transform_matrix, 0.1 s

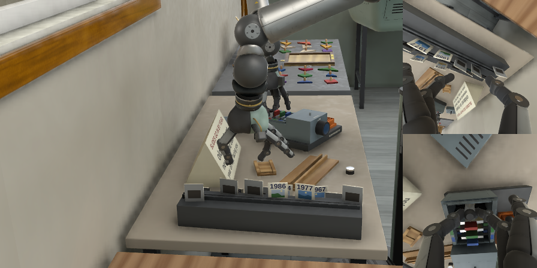R 377 -144 94, -1 -1 -100, -72 -70 1, 15, tips 0 -17 144, 23 79 145, 0 16 146, -23 79 145. L 558 491 193, 3 -27 -96, 99 10 0, 59, tips 0 39 145, 23 -102 129, 0 -37 146, -23 -102 129. Base. Camera 733 1723 702, -6 -94 -34, -100 8 -6
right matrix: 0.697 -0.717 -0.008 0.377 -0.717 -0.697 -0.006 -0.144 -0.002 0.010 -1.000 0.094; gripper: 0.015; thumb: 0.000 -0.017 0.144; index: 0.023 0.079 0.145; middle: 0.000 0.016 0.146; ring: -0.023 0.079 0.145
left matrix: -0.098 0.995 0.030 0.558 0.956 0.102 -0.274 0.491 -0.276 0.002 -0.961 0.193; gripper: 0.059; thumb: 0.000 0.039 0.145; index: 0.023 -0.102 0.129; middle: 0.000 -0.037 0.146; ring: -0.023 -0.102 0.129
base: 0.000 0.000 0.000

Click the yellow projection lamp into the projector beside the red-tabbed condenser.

right matrix: 0.697 -0.717 -0.008 0.377 -0.717 -0.697 -0.005 -0.144 -0.002 0.009 -1.000 0.092; gripper: 0.001; thumb: 0.000 0.009 0.131; index: 0.023 0.080 0.145; middle: 0.000 -0.022 0.123; ring: -0.023 0.080 0.145
left matrix: -0.098 0.995 0.030 0.558 0.956 0.102 -0.274 0.491 -0.276 0.001 -0.961 0.194; gripper: 0.060; thumb: 0.000 0.040 0.145; middle: 0.000 -0.038 0.146; ring: -0.023 -0.103 0.129
